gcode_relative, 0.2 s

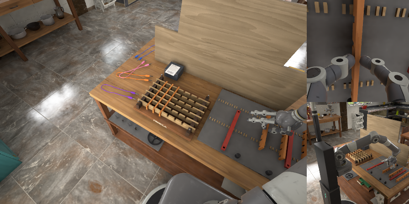R 684 -213 59, 1 19 -98, 7 98 19, 6, tips 0 -17 177, 30 124 157, 0 13 179, -30 124 157. Base. Camera 4 192 872, 52 29 -81, 48 -88 0

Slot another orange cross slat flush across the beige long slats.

G91 G1 X0.0 Y0.0 Z0.0 A0.0 B0.0 C0.0 S0.0
M100 (thumb) 0.0 9.0 -4.5
M100 (index) 0.0 -4.8 3.7
M100 (middle) 0.0 -12.5 -6.9
M100 (ring) 0.0 -4.6 4.1
